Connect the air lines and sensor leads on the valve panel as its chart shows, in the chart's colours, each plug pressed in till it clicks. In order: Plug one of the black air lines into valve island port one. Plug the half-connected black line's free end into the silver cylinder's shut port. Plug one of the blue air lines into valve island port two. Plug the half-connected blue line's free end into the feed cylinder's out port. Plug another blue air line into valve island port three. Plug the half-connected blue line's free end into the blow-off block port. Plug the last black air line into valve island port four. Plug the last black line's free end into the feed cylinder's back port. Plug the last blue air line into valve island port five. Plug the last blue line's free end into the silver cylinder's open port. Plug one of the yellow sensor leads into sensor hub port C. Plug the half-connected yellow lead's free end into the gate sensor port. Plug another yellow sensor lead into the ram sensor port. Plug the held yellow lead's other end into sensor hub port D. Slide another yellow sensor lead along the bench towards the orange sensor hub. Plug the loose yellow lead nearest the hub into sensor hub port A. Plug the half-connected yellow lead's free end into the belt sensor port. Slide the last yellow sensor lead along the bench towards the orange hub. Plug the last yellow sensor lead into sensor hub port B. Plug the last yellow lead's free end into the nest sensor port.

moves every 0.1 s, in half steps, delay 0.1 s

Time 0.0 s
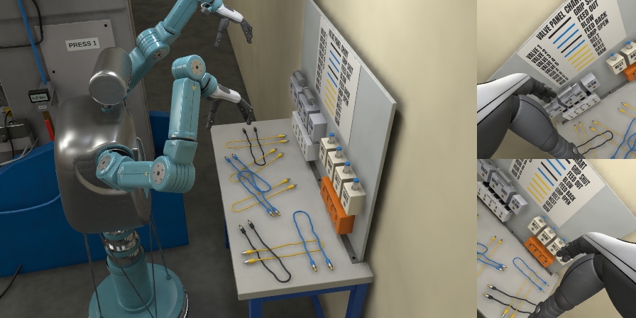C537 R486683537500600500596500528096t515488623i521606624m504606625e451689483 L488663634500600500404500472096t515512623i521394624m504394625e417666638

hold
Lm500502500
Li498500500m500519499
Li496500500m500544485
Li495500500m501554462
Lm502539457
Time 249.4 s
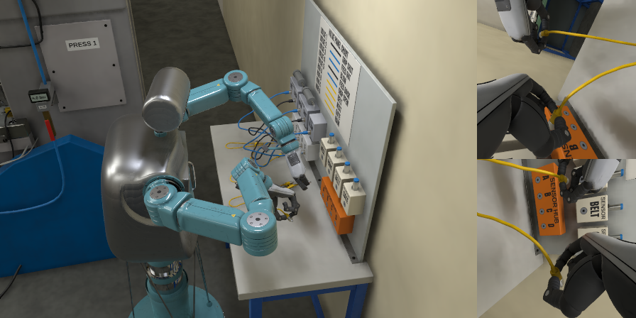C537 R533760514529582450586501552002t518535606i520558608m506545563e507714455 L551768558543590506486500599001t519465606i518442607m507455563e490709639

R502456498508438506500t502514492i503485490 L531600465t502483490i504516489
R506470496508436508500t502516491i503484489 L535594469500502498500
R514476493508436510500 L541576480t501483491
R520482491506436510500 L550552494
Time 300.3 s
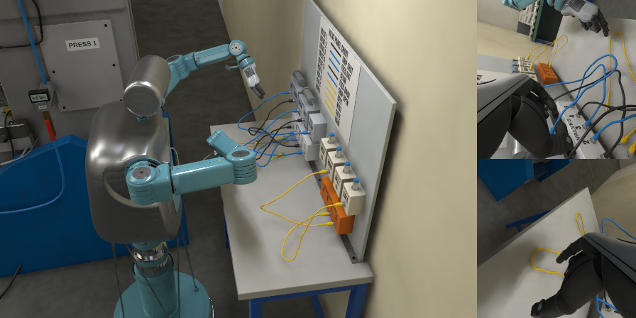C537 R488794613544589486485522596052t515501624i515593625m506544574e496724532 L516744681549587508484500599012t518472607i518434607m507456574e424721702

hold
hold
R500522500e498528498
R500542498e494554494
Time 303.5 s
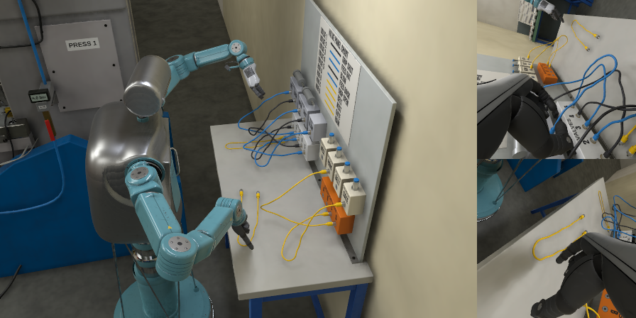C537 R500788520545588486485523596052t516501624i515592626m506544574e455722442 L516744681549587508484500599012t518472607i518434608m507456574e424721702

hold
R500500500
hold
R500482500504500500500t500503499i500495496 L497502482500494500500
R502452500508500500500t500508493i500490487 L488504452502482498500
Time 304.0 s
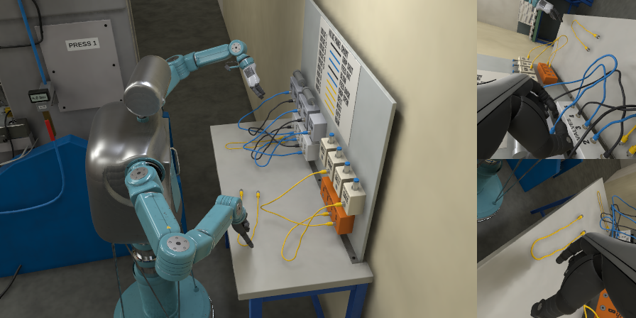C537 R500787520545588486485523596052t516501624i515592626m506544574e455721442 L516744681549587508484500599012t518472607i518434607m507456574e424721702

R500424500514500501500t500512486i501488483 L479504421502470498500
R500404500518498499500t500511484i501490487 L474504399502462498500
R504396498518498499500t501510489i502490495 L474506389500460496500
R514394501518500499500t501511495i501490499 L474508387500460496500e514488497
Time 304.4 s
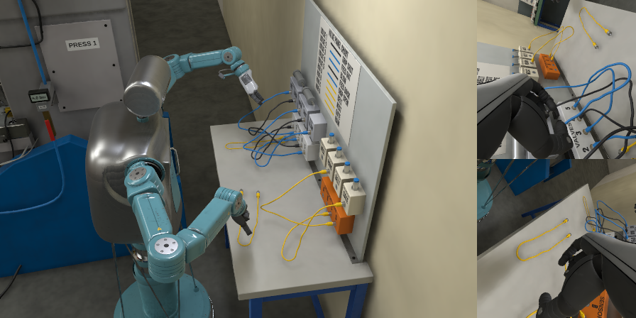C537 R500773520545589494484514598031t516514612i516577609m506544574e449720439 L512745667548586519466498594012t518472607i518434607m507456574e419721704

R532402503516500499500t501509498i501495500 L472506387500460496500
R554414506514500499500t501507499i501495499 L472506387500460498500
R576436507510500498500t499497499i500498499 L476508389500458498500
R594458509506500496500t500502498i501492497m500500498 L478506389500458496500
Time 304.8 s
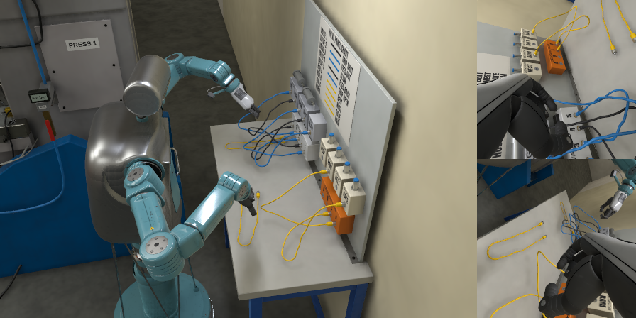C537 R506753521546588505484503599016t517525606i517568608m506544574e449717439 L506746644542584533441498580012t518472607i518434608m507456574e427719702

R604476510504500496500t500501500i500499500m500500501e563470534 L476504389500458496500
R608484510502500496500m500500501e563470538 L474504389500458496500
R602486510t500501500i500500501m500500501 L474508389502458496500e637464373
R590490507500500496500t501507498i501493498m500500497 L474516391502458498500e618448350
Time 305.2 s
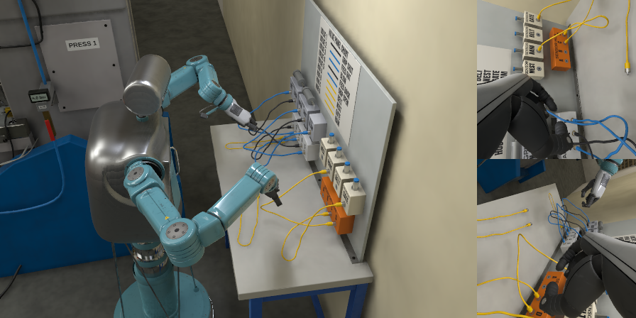C537 R527746523548587508484500599013t517526606i518565607m506543574e462711446 L501747622533583545419500559012t518472607i518434608m507456574e454715686

R564492506t501501500i500501500m499500500 L476530401504456498500e590436343
R528498501t500500501m500500501 L479558417504456500500e564450350
R506500500 L486584443502460498500e541472375
L493602472502466500500e526494405
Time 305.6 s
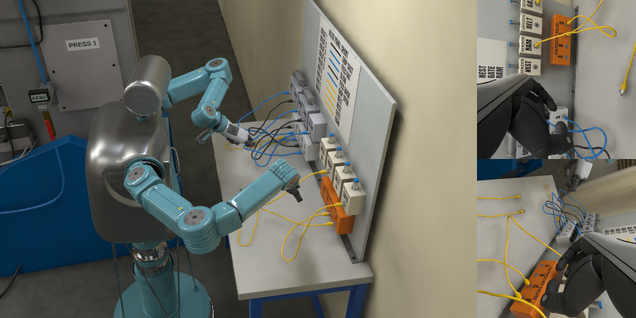C537 R540744525549587509483500599010t518529606i518564607m506543574e470708452 L495754602518581556405499532012t518472607i518434608m507456574e474704655

L498608492502470500500e517502423
L500612500500472500500e516532437
L498612500500474500500
L498612500500476500500
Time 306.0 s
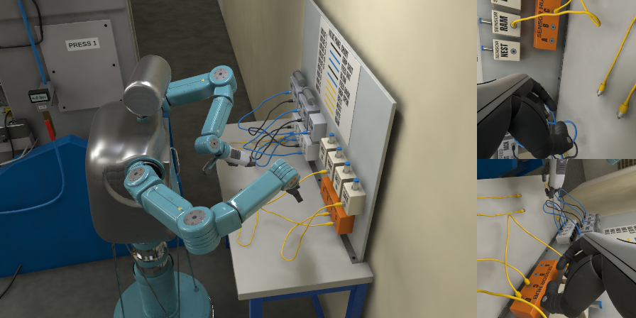C537 R540744525549587508484500599012t517528606i518566607m506543574e470709452 L494776599505580560400500509012t518472607i518434608m507456574e478706637

L500604500500482498500e509598480
L500592500500492500500e502598496
L498566500500498500500e498570502
L500532500
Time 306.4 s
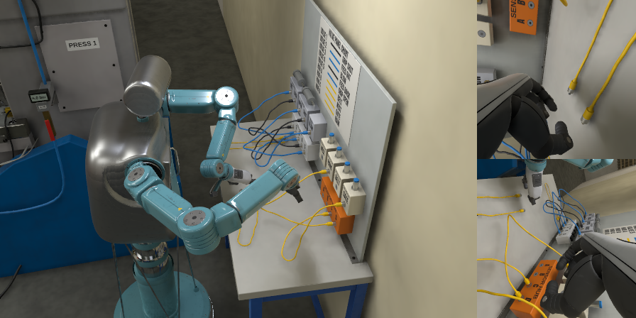C537 R540744525549587508484500599012t517528606i518566607m506543574e470709452 L493798599497579561400500495012t518472607i518434608m507456574e480725632

L500508500
hold
hold
L498520498500502500500e498522502
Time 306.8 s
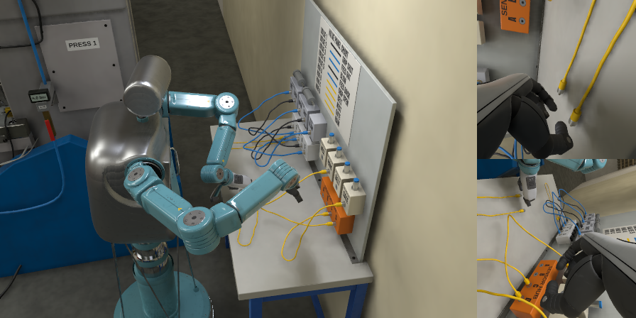C537 R540744525549587508484500599012t517528606i518566607m506543574e470709452 L493802599497579561400500495012t518472607i518434608m507456574e480729632

L496538498502504500500e494544502
L496544500502504500500e492546502
L498536500e492538504
L498522500e496524504
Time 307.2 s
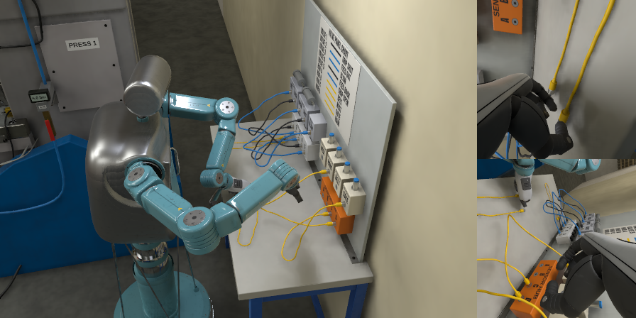C537 R540744525549587508484500599012t517528606i518566607m506543574e470709452 L493808599498579562400500497012t518472607i518434608m507456574e479736632

R500500500 L500508500
hold
Lt501497500i500502500
Lt500495500i500504500
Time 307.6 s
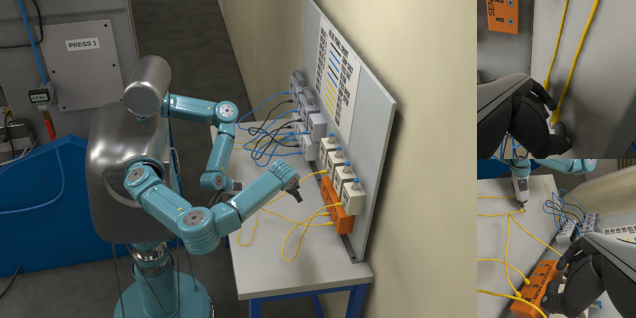C537 R540744525549587508484500599012t517528606i518566607m506543574e470709452 L493811599499579561400500498011t517472606i518434607m507456574e478739633

hold
Lt501497500i501504500
Li501504501
L498502500t501499500i501504501
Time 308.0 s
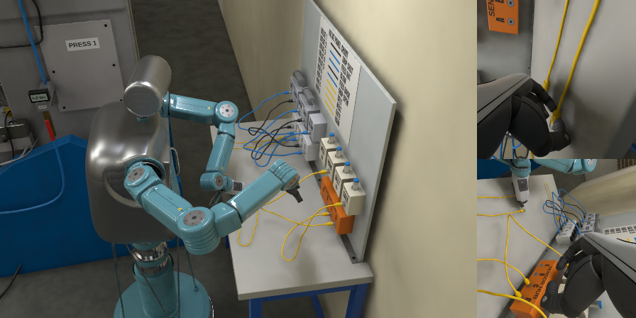C537 R540744525549587508484500599012t517528606i518566607m506543574e470709452 L493811599499579561400500498005t517467606i518438607m507456574e478739633

Lt500498501i500504501
Lt500499499i500502499
Lt501492495i501508495m500500497
Lt502486491i503514491
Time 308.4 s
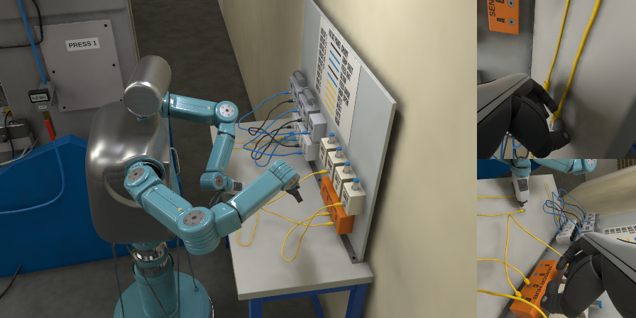C537 R540744525549587508484500599012t517528606i518566607m506543574e470709452 L493811599499579561400500498003t517466606i518441607m507456574e478738633

L498498500t502484491i503515491m500500497
L498478496t502483491i503516491m500500497
L500456492t502485492i503515492m500500497
L500442490t501489494i501511494m500500497
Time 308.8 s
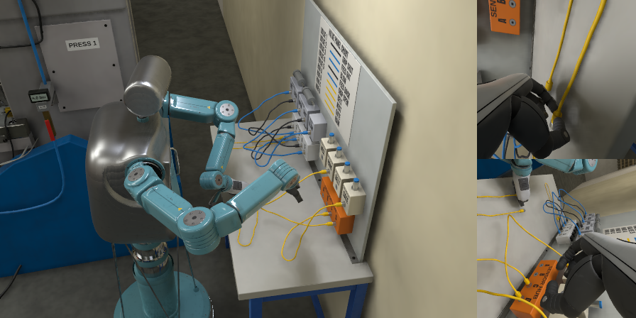C537 R540744525549587508484500599012t517528606i518566607m506543574e470709452 L493809598499579561400500498002t518465606i519441607m507456570e479738633

L500444492t501493496i501508496m500500497e506456496
L500464496m500500497e504466492
L500486498m500500497
Lm500500497
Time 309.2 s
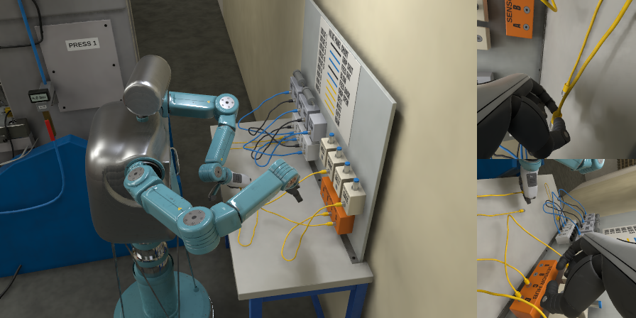C537 R540744525549587508484500599012t517528606i518566607m506543574e470709452 L493799597499579561400500498002t518466606i519441608m507456566e480730633

hold
Li501507496m500499498
L512488500
L534464505
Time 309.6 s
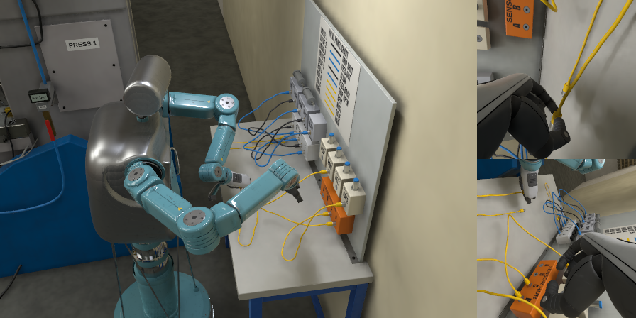C537 R540744525549587508484500599012t517528606i518566607m506543574e470709452 L493798597499579561400500498002t518466606i518441608m507456563e480730632

L554442510
L566428512500502500500
L572420511498510500500
L572416509496524502500e493432538
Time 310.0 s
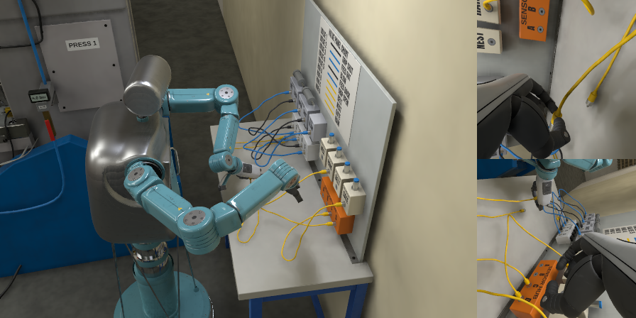C537 R540744525549587508484500599012t517528606i518566607m506543574e470709452 L504786599499579561400500499003t518466606i518441608m507455563e480723636

L564424504496540502500t501492496i502508495e486432550
L552434500494552502500t501490495i502510494
L542444496492560502500t501488494i502511493
L538452495492562504500t501486493i502513492
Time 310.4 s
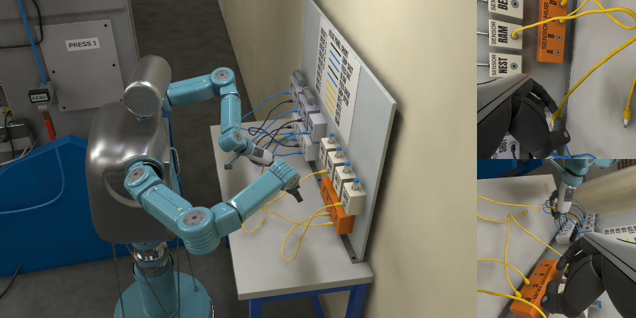C537 R540744525549587508484500599012t517528606i518566607m506543574e470709452 L517771599516581556404499529003t518466606i518441607m507455563e477710646

L534454495494562504500t501484491i503515491
L530454495494562504500t502483491i501516490e465480571
L518454495492562504500t503485492e464480565
L498452492492562504500t505485492i501516489
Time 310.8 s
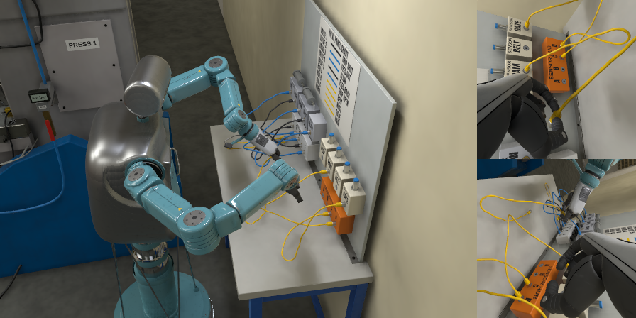C537 R540744525549587508484500599012t517528606i518566607m506543574e470709452 L525761597535584541426498568001t515464605i520441608m507455563e471705661

L470450491494562506500
L444448488496562506500
L430450487496560506500
L428456487496552508500
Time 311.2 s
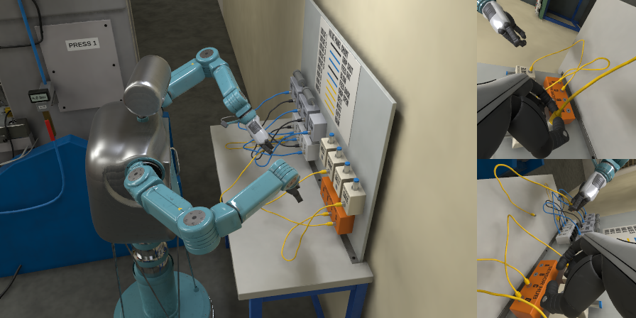C537 R540744525549587508484500599012t517528606i518566607m506543574e470709452 L518751594546587519463500593001t517464606i519442608m507455563e463701673

L446468492498538506500
L472486495
hold
Lt502488494i502513492
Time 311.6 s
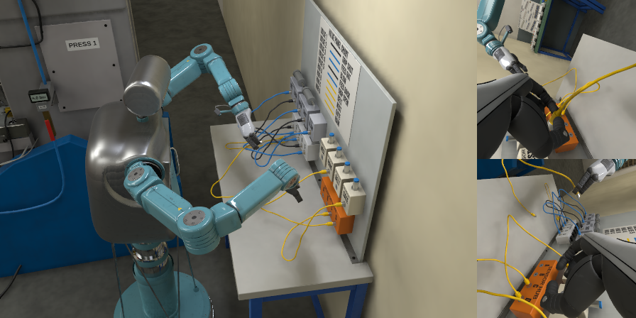C537 R540744525549587508484500599012t517528606i518566607m506543574e470709452 L509745592547588507484500599001t518465606i519442608m507455563e457699679

L500502500500500502500t502492496i502509494m500499499
Lt501495497i498507495
Li496507495
L500500500t502494497
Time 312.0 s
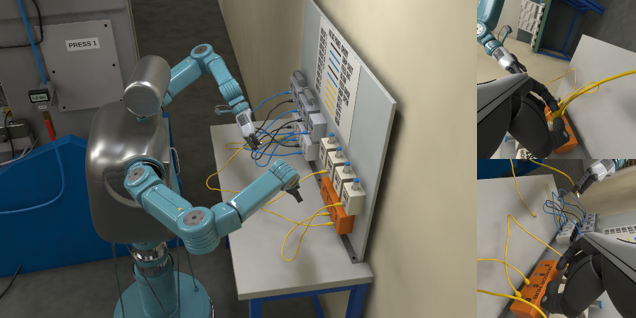C537 R540744525549587508484500599012t517528606i518566607m506543574e470709452 L509745592547588507484500599002t518465606i519442607m507454562e457700679

hold
B502498500
B507489499
B514475499
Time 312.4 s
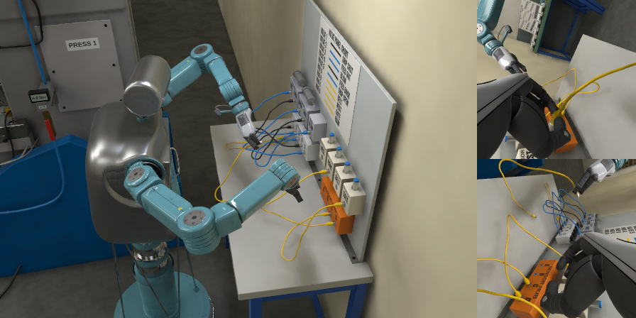C537 R541744524549587508484500599012t517528606i518566607m506543574e470709452 L509745592547588507484500599002t519466606i518442607m507454562e458700679

B520463499
B524456499
B524456499
B520463499
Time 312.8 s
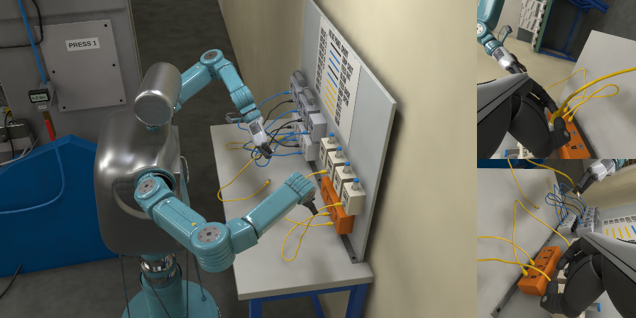C537 R552744508549587508484500599012t517528606i518566607m506543574e480709439 L521745576546588507484500599002t519466606i518442607m507454562e468700666

B513476500
B506490500
hold
hold
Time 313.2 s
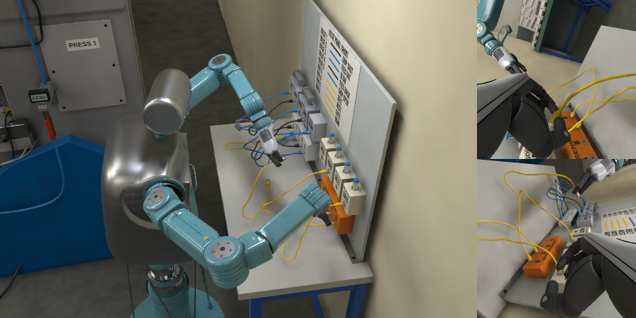C537 R559744500549587508484500599012t517528606i518566607m506543574e488709428 L528745567546588507484500599002t519466606i518442607m507454562e476699655

hold
hold
hold
hold
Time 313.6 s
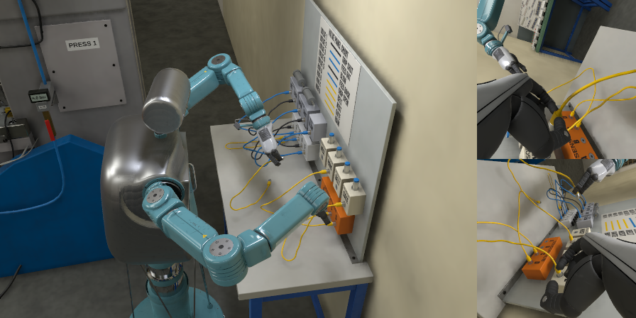C537 R558744501549587508484500599012t517528606i518566607m506543574e487709429 L527745568546588507484500599002t519466606i518442607m507454562e476699655

hold
L530504513500502498500
L561510528
L583518541500504498500
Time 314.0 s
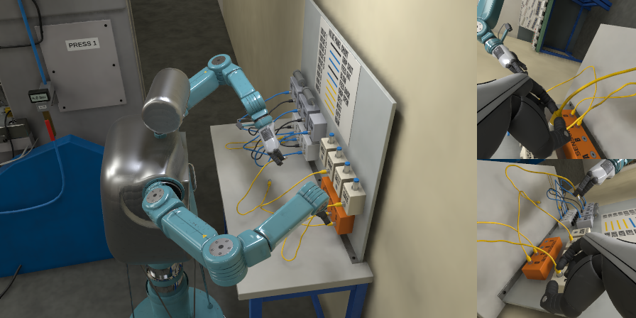C537 R558744501549587508484500599012t517528606i518566607m506543574e487709429 L531746570547588507485500599002t519466606i518442607m507454562e476700656

L588526543500504496500t500491496i502509495m500501501
L579550537502504496500t500489495i502510494e516534493
L559574528502502496500t501488494i503512493
L533594515t501486493i503513492
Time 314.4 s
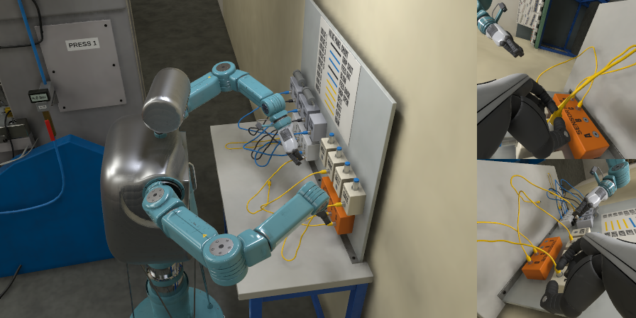C537 R558744501549587508484500599012t517528606i518566607m506543574e487709428 L548754578549587506488500599002t518465606i519442607m507455563e479707655

L514608505t502485492i501515490
L508610492t503485492
L511606484t503486493i503514491e519548481
L519598481t502488494i503512492e523544473
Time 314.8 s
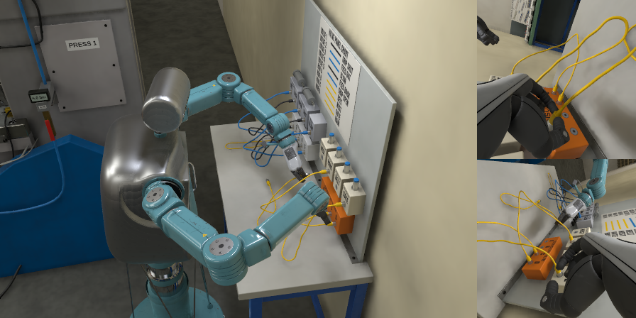C537 R558744501549587508484500599012t517528606i518566607m506543574e487709429 L552776578549587506488500599001t518465605i518442607m507455563e482718654

L529586483t502486493i503514491e523544467
L540562493t502484492i503515490
L546536502
L532516503
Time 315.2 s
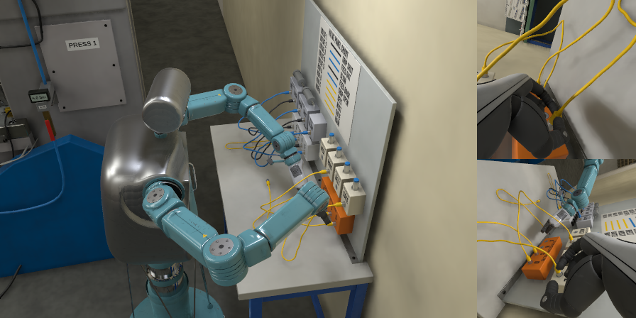C537 R558744501549587508484500599012t517528606i518566607m506543574e487709428 L558791576549587506488500599001t518465606i519442607m507455563e486727647

Lt502486492
L502500502t502488494i501513492
Lt502492496i501509494m500499499
Lt502495498i499507495
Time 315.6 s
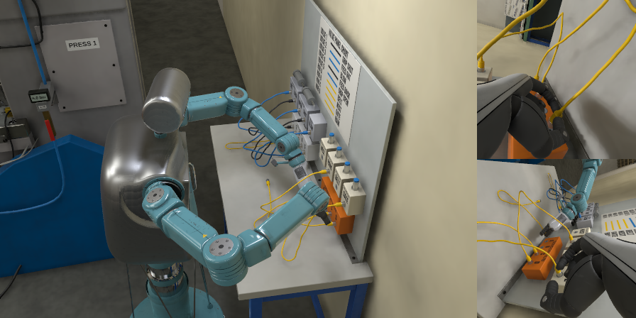C537 R558744501549587508484500599012t517528606i518566607m506543574e487709428 L561793576550587506488500599001t517464605i523443608m507455563e488730645

Li497507495
hold
hold
hold
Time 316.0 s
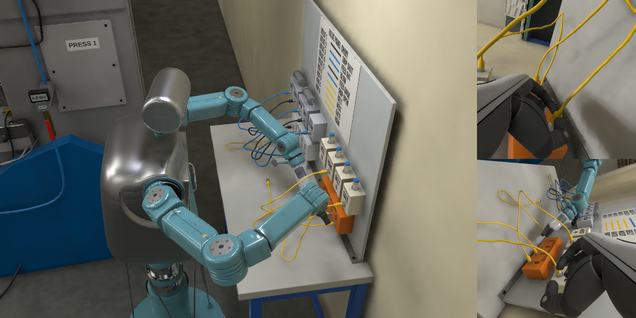C537 R558744501549587508484500599012t517528606i518566607m506543574e487709428 L561793576550587506488500599002t518466606i519442607m507454562e488730645

L502502498498500510500
L504502496497500520500
L504502494497500524500
L504502496497500522500
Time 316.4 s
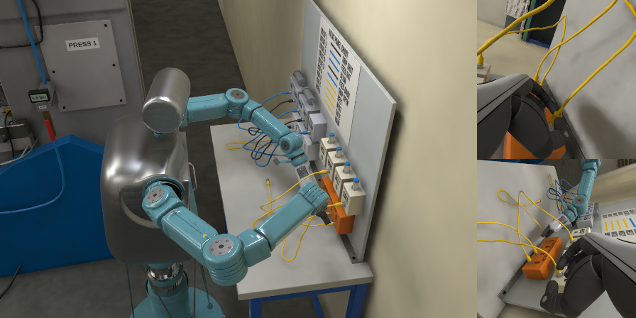C537 R558744501549587508484500599012t517528606i518566607m506543574e487709428 L562793576542591505488500599003t518466606i518442607m507454562e488730643

L502502496497500514500
hold
L500500500
hold
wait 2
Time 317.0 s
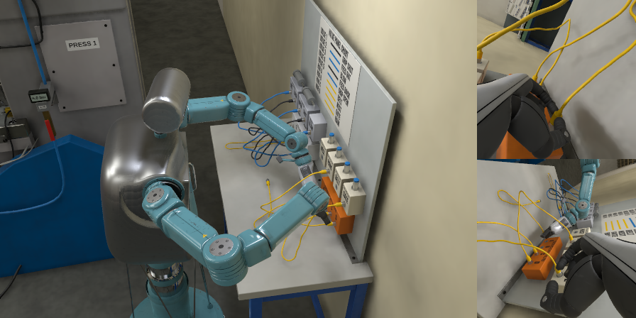C537 R558744501549587508484500599012t517528606i518566607m506543574e487709428 L562794575534594504488500599003t518466606i518442607m507454562e490732640

hold
L500500502
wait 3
L506502494502506500500
L510504490502510500500
